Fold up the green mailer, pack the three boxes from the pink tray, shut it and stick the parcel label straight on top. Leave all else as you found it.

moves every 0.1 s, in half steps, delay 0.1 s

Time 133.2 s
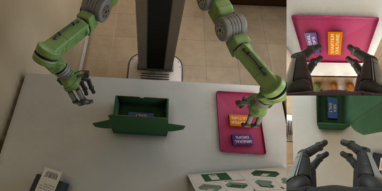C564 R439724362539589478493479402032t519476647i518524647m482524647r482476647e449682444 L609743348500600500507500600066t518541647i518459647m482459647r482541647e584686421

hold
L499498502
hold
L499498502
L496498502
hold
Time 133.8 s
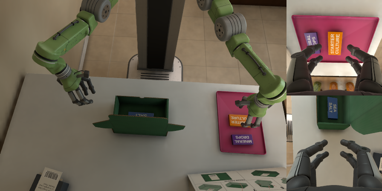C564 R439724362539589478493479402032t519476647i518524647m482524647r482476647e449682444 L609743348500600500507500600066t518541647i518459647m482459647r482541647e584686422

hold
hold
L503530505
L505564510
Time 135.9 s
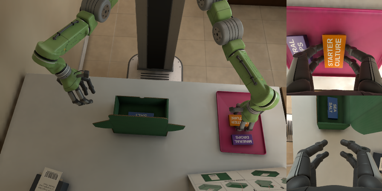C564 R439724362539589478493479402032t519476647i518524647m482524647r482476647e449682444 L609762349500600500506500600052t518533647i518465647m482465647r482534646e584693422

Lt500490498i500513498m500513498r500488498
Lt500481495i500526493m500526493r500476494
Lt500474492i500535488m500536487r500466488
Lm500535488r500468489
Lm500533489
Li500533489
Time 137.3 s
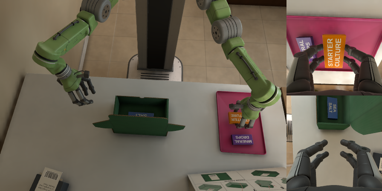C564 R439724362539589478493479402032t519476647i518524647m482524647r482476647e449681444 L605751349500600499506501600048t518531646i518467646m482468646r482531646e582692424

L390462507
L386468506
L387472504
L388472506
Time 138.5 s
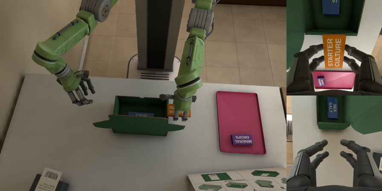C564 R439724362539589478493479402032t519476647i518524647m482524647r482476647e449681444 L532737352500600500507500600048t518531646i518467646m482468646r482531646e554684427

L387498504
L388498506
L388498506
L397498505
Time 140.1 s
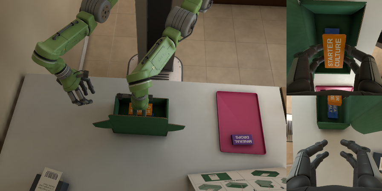C564 R439724362539589478493479402032t519476647i518524647m482524647r482476647e449682444 L494738354500600500507500600048t518531646i518467646m482468646r482531646e534677420

hold
hold
L500526500
L501552498
L503564497
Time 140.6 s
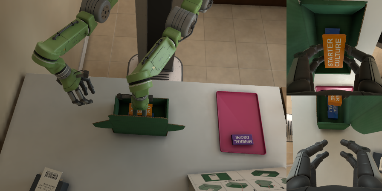C564 R439724362539589478493479402032t519476647i518524647m482524647r482476647e449682444 L494740354500600500507500600048t518531646i518467646m482468646r482531646e534678420

L503564497
L503560500
L503552503
L502536504
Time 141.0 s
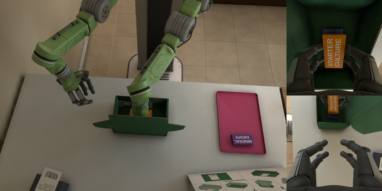C564 R439724362539589478493479402032t519476647i518524647m482524647r482476647e449682444 L494754353500600501507499600048t518531646i518467646m482468646r482531646e533683419

L502520504
hold
hold
hold
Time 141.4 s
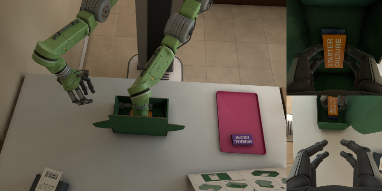C564 R439724363539589478493479403032t519476647i518524647m482524647r482476647e449682444 L494758353500600499507501600047t518531646i518468646m482468646r482531646e533684419

Lt500482496i500525493m500525493r500475493
L503512505t500494499i500509499m500509499r500491499
Lt500501500i500499500m500499500r500501500
Lt500501500i500499500
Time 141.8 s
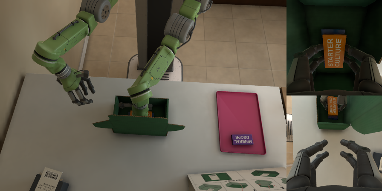C564 R439724362539589478493479402032t519476647i518524647m482524647r482476647e449682444 L494758352500600499507501600049t518532646i518467646m482468646r482533646e533684419

Lt500501500i500498500m500498500r500501500
Lt500501500i500498500m500497501r500501500
Lt500502500i500497500m500495502r500502500
hold
Lt500502499i500499500m500494502
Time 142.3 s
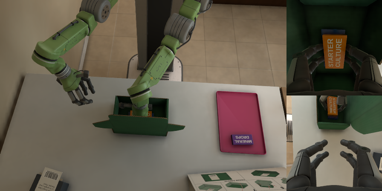C564 R439724362539589478493479402032t519476647i518524647m482524647r482476647e449682444 L494758352500600499507501600056t518536646i518464646m482467645r482536646e533685419

Lt500501500m500493502
Lm500492502
Lt500499500
L503502505t500499500m500491503
L503462505m500490503
L508418507e506478505
L527400505t500501500m500501499
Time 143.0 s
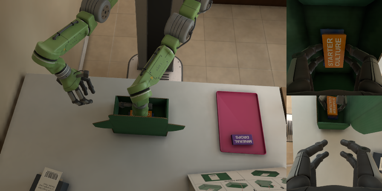C564 R439724362539589478493479402032t519476647i518524647m482524647r482476647e449682444 L494756353500600500507500600057t518536646i518463646m482460647r482537646e533684419

L556418506m500504499
L585450503m500505499
L608478499501498498500i500499501
L616494495r500501500
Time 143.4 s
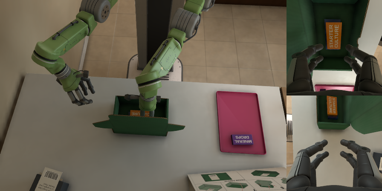C564 R438724362539589478493479402032t519476647i518524647m482524647r482476647e449682444 L504739353499600499507501600058t518537646i518463646m482461647r482537646e540681423

L617498494501498498500
L614498494
L613498496501498498500
Re500498497 L615496497501496498500e547512501
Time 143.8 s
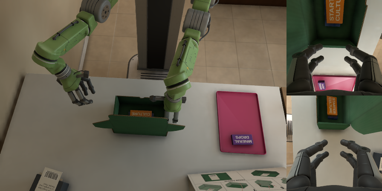C564 R439724362539589478493479402032t519476647i518524647m482524647r482476647e449682444 L529738351499600500505500600059t518537646i518462647m482462646r482537646e551683425

L616496495
L614500488
L611502480500498500500
L606506468
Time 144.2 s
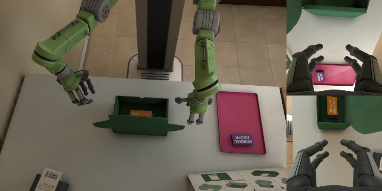C564 R439724362539589478493479402032t519476647i518524647m482524647r482476647e449682444 L553738349500600500504500600059t518537646i518462647m482463646r482538646e561685425

L602508459498498499500
L602508457
L602510457498498499500
L601508455
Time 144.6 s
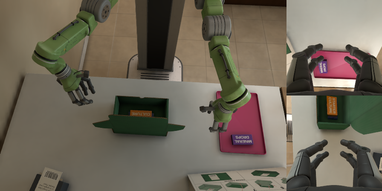C564 R439724362539589478493479402032t519476647i518524647m482524647r482476647e449682444 L575740341499600501502499600059t518537646i518462647m482463646r482538646e570683417

L601508455498498499500
L599508457498496499500
L592506459
L565504472
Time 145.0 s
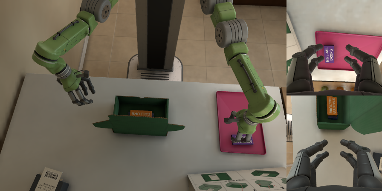C564 R439724362539589478493479403032t519476647i518524647m482524647r482476647e449682444 L597743330499600502500498600059t518537646i518462647m482463646r482538646e581676405

L534500485
L512498495
hold
hold
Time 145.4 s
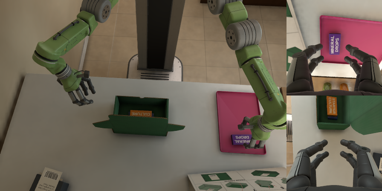C564 R439724362539589478493479402032t519476647i518524647m482524647r482476647e449682444 L607743326499600501500499600059t518537646i518462647m482463646r482538646e587670399

hold
hold
hold
L498498506
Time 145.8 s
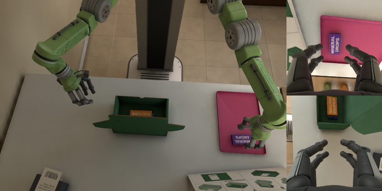C564 R439724362539589478493479402032t519476647i518524647m482524647r482476647e449682444 L607743325499600500500500600059t518537646i518462647m482463646r482538646e587670400

hold
hold
hold
L502530510490498499500t500499500i500503499m500503500r500498500
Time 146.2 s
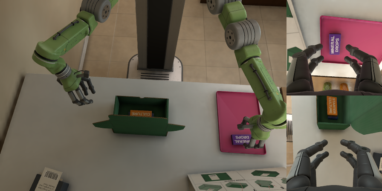C564 R439724362539589478493479402032t519476647i518524647m482524647r482476647e449682444 L607743326499600500500500600059t518537646i518462647m482463646r482538646e587671400

L505564515483498498500t500494500i500509499m500509499r500492500
L505580515487500499500t500499500i500503500m500502500r500498500
L502570507493500499500i500499500m500499500
L499552504
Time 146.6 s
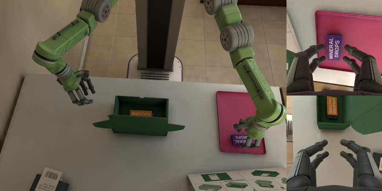C564 R439724362539589478493479402032t519476647i518524647m482524647r482476647e449682444 L608756327500600492499508600051t518534646i518467646m482467646r482534646e586681406

L497530503
L499510502
Lt500500501r500501501
L499506504499500502500
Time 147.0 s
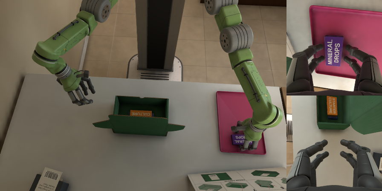C564 R439724362539589478493479402032t519476647i518524647m482524647r482476647e449682444 L608761327501600492499508600056t518536646i518464646m482465646r482535646e586683405

hold
Lt500498500i500503500m500502500r500498500
Lt500495500i500505500m500505500r500495500
hold
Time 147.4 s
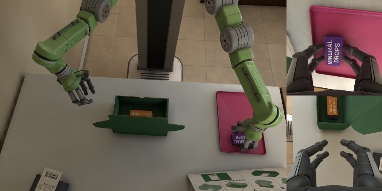C564 R439724362539589478493479402032t519476647i518524647m482524647r482476647e449682444 L608761327500600492499508600055t518535647i518465646m482465646r482535646e587683405

Lt500495500i500505500m500505500
Lt500495500i500505500m500505500r500496500
Lt500495500i500505500r500496500
Lt500495500i500505500m500505500r500496500
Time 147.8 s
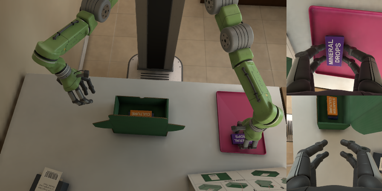C564 R439724362539589478493479402032t519476647i518524647m482524647r482476647e449682444 L608761327500600492499508600045t518532647i518470646m482471646r482531646e587683405

Lt500495500i500500501m500499500r500501500
Lt500496499i500506499m500505499r500495499
Lt500487497i500519495m500518495r500482496
Lt500479493i500531488m500531489r500470490
Lt500477492i500533486m500533487r500467488
Lm500531487
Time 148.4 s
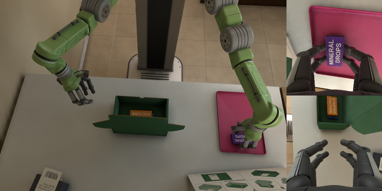C564 R439724362539589478493479402032t519476647i518524647m482524647r482476647e449682444 L608761327500600492499508600039t518529646i518474646m482474646r482529646e587683405

hold
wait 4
L496498505
L486462509e488514516
L470424516
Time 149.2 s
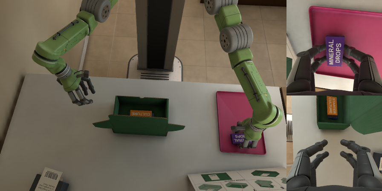C564 R439724362539589478493479402032t519476647i518524647m482524647r482476647e449682444 L607761328500600492499508600039t518529646i518474646m482474646r482529646e586683405

L440424529
L408448544500502500500
L394464548502504501500
L392470547
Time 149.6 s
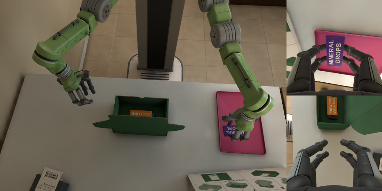C564 R439724362539589478493479402032t519476647i518524647m482524647r482476647e449681444 L593747334500599490500510599039t518529646i518474646m482474646r482529646e579689415

L394474545502502501500
L394474545502502501500
L394474545503502500500
L392474544503502500500
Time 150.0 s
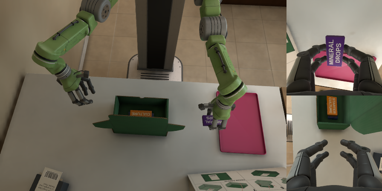C564 R439724362539589478493479402032t519476647i518524647m482524647r482476647e449681444 L570742343500599490502510599039t518529646i518474646m482474646r482529646e569692425

L389480535502502501500e462498519
L386486527503504503500e459498507
L383494517
L382498510502502501500
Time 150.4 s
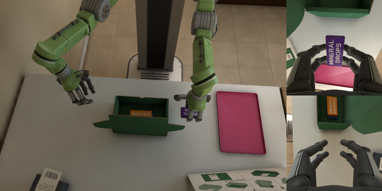C564 R439724362539589478493479402032t519476647i518524647m482524647r482476647e449681444 L546738350500600491504509599039t518529646i518474646m482474646r482529646e560692431

L383500509
L383498509499502502500
L384496510
L384496510500502503500
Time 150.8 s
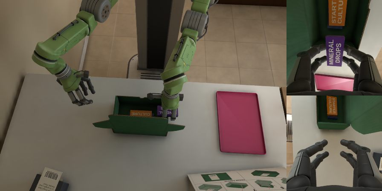C564 R439724362539589478493479402032t519476647i518524647m482524647r482476647e449681444 L520738352500600491505509599039t518529646i518474646m482474646r482529646e550689429

L387498510500504503500
L394498508
L428498506
L463498505
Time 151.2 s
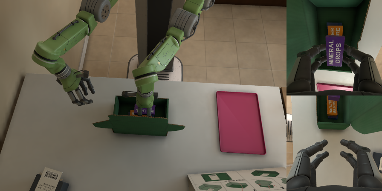C564 R438724362539589478493479402032t519476647i518524647m482524647r482476647e449681444 L496738354500600491507509599039t518529646i518474646m482474646r482529646e538684426

L489498504
hold
hold
hold
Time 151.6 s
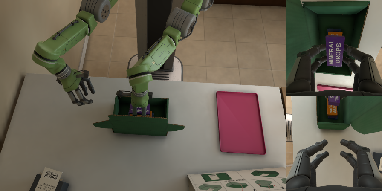C564 R439724362539589478493479402032t519476647i518524647m482524647r482476647e449681444 L494738354499600491506509599039t518529646i518474646m482474646r482529646e535683425

hold
hold
L504498501
hold
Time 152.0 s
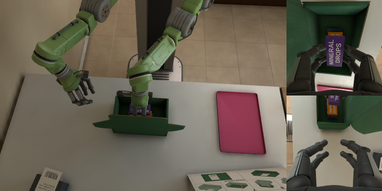C564 R438724362539589478493479402032t519476647i518524647m482524647r482476647e449681444 L493738354499600491507509599039t518529646i518474646m482474646r482529646e535683425

L504498501
hold
hold
hold
L501530498
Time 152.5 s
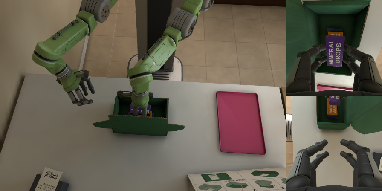C564 R439724362539589478493479402032t519476647i518524647m482524647r482476647e449681444 L494738354499600491506509599039t518529646i518474646m482474646r482529646e535683425

L501560496
L503572497
L504566498
Re500498497 L504546501e498526499
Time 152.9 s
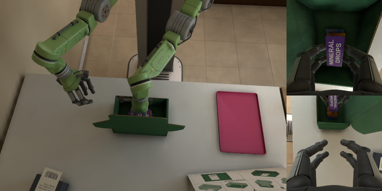C564 R439724362539589478493479402032t519476647i518524647m482524647r482476647e449681444 L494751353499600492506508599039t518529646i518474646m482474646r482529646e535687424

L503524503
L503516505
hold
L503516503
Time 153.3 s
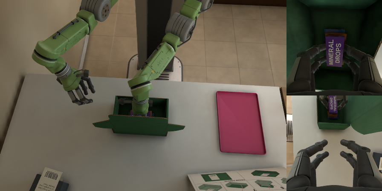C564 R439724363539589478493479403032t519476647i518524647m482524647r482476647e449681444 L494754352499600491506509599039t518528646i518474646m482474646r482528645e535689424

hold
Rt500503500i500497500m500497500r500502500 Lt500483495i500525491m500524492r500476493
Rt500504499i500494498m500495498r500506498 Lt500494499i500509498m500509498r500491499
Rt500502500i500498500m500498500r500502500 Lt500501500i500499500m500499500r500500501
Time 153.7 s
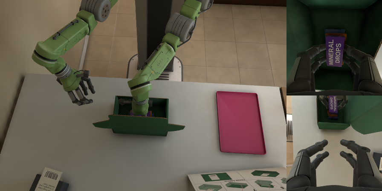C564 R439724362539589478493479402030t519477647i518523647m482523647r482477647e449681444 L494754352499600491506509599039t518529646i518473646m482474646r482529645e535689423

Rt500504499i500495499m500494499r500506499 Li500499500m500499500r500501500
Rt500500501i500501501m500500501r500499501 Lt500502500i500499500m500499500r500502501
Lt500502500i500499500m500499500r500503501
Lt500504500i500498500m500498500r500505502
Lt500505500i500498500m500498500r500506502
